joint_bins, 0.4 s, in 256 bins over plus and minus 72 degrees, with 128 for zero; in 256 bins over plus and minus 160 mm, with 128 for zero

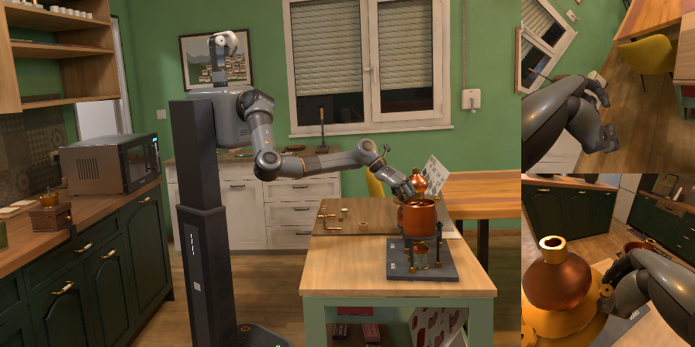R joints -33 34 30 105 8 -67 99, 278 -717 1004, 39 -12 -91, -29 -96 0, 25, tips 17 27 123, 25 68 125, 6 68 124, -13 42 58. L joints 10 37 10 126 39 -97 13, 521 351 1168, 0 0 -100, -100 9 0, 17, tips 17 -23 108, 26 -69 109, 6 -44 75, -13 -40 67. Torso joints 811. Base. Camera -1166 -1653 1464, 63 75 -20, 75 -65 -8

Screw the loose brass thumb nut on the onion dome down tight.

103 153 133 119 202 175 55 69 128 127 128 128 128 128 128 128 128 128 127 134 128 128 128 128 128 128 128 45 128 128 128 128 128 128 128 128 128 128 128 128 127 128 128 128
